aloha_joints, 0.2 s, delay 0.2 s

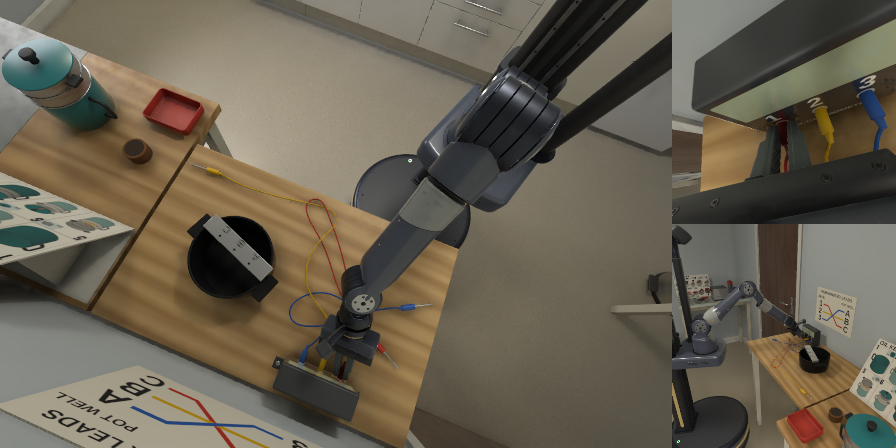R joints -2 58 69 64 25 114, 735 110 44, 59 40 -70, 34 -91 -24, 11. Torso joints 498. Base. Camera 695 -12 751, -27 -14 -95, -67 74 7
[-0.036, 1.019, 1.207, 1.118, 0.438, 1.988, 0.10, 0.498, 0.000, 0.000, 0.000]

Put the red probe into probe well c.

[-0.037, 1.019, 1.207, 1.115, 0.438, 1.990, 0.24, 0.498, 0.000, 0.000, 0.000]
